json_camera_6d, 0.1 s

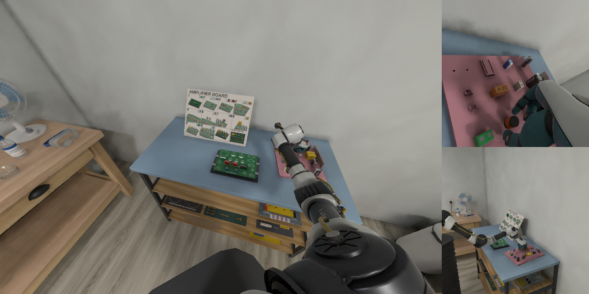R 406 34 848, -2 73 68, 86 -34 38, 16, tips 15 25 124, 15 68 125, 7 43 74, -10 40 66, -22 39 60. Base. Head -26 41. Camera 636, 1 -73 -68
{"arm": {"position": [0.406, 0.034, 0.848], "rotation": [-0.513, -0.591, 0.622, 0.858, -0.340, 0.385], "gripper": 0.016, "thumb": [0.015, 0.025, 0.124], "index": [0.015, 0.068, 0.125], "middle": [0.007, 0.043, 0.074], "ring": [-0.010, 0.040, 0.066], "little": [-0.022, 0.039, 0.060]}, "base": [0.000, 0.000, 0.000], "head": [-0.450, 0.720]}

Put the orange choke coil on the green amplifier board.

{"arm": {"position": [0.406, 0.035, 0.849], "rotation": [-0.514, -0.591, 0.622, 0.858, -0.341, 0.384], "gripper": 0.016, "thumb": [0.015, 0.025, 0.124], "index": [0.015, 0.068, 0.125], "middle": [0.006, 0.044, 0.074], "ring": [-0.010, 0.040, 0.067], "little": [-0.021, 0.039, 0.060]}, "base": [0.000, 0.000, 0.000], "head": [-0.448, 0.721]}
